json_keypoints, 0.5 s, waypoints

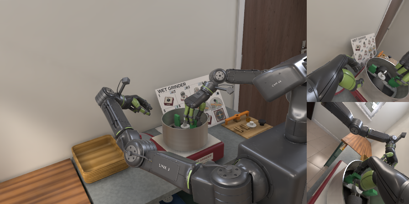R 475 -5 223, 8 18 -98, 1 98 18, 9, tips 15 32 124, 24 55 125, 6 57 125, -10 43 56, -22 42 51. L 618 138 263, -40 -62 -67, -84 54 1, 26, tips 15 -26 124, 24 -67 125, 6 -68 125, -10 -40 66, -21 -39 59. Base. Camera -290 590 748, 81 -43 -40, -50 -86 -8
{"right": {"points": [465.7, -25.9, 340.3, 475.1, -19.1, 220.0, 475.3, 9.3, 225.1], "thumb": [14.8, 32.2, 124.4], "index": [23.6, 55.4, 124.9], "middle": [6.3, 56.9, 124.7], "ring": [-10.4, 43.2, 55.6], "little": [-22.1, 42.1, 50.8]}, "left": {"points": [665.7, 212.5, 344.1, 598.0, 150.2, 263.6, 637.2, 125.4, 263.2], "thumb": [14.6, -26.1, 123.9], "index": [24.0, -67.5, 125.5], "middle": [6.3, -67.6, 125.1], "ring": [-9.8, -40.2, 65.9], "little": [-21.2, -38.9, 59.5]}, "base": [0.0, 0.0, 0.000]}

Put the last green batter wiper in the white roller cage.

{"right": {"points": [465.5, -25.8, 338.4, 475.2, -14.8, 218.8, 475.2, 4.9, 222.3], "thumb": [18.3, 53.2, 116.5], "index": [21.4, 44.3, 120.4], "middle": [5.6, 49.4, 121.2], "ring": [-10.2, 42.6, 55.6], "little": [-21.5, 41.7, 51.2]}, "left": {"points": [665.7, 212.0, 344.3, 597.7, 150.0, 263.7, 637.4, 124.8, 263.4], "index": [24.0, -67.7, 125.5], "middle": [6.3, -67.5, 125.1], "ring": [-9.8, -40.1, 65.9], "little": [-21.0, -39.5, 58.8]}, "base": [0.0, -0.4, 0.000]}
